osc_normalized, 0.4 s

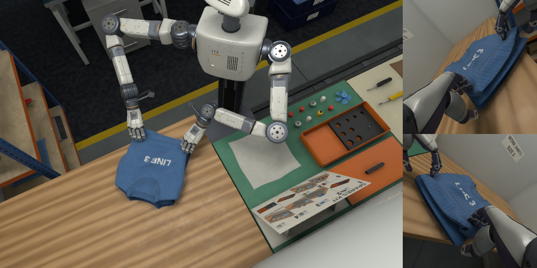R 464 -338 867, 18 9 -98, 87 44 20, 55, tips 15 12 124, 21 82 126, 4 82 126, -13 82 121, -28 85 109. L 458 -87 859, 19 -8 -98, -89 41 -20, 48, tips 15 -15 124, 21 -78 125, 4 -78 125, -13 -79 121, -28 -81 110. Base. Camera 967 191 2201, -39 -16 -91, -29 95 -4

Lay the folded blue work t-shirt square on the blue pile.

[-0.093, -0.037, -0.005, 0.000, 0.000, 0.000, -0.15, 0.000, 0.000, 0.000, 0.000, -0.006, 0.000, 0.000, 0.000, 0.000, 0.000, 0.000, 0.000, 0.000, 0.000, 0.000, 0.000, 0.000, 0.000, 0.004, 0.013, 0.000, 0.00, 0.000, 0.000, 0.000, 0.000, 0.000, 0.000, 0.000, 0.000, 0.000, 0.000, 0.000, 0.000, 0.000, 0.000, 0.000, 0.000, 0.000, 0.000]
